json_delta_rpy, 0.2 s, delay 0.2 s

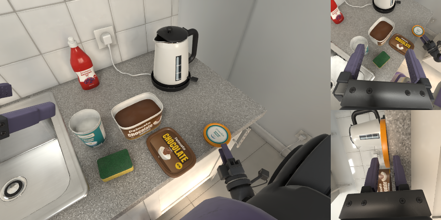R 202 -355 5, 91 -41 0, 0 0 -100, 23. L 311 21 373, 46 -74 -50, -86 -52 -2, 68. Camera 85 -44 535, 53 -36 -77, -56 -83 0

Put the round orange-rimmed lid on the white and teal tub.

{"right": {"position": {"x": -0.3, "y": 0.0, "z": 0.1}}, "left": {"position": {"x": -0.4, "y": 0.1, "z": 0.1}}}
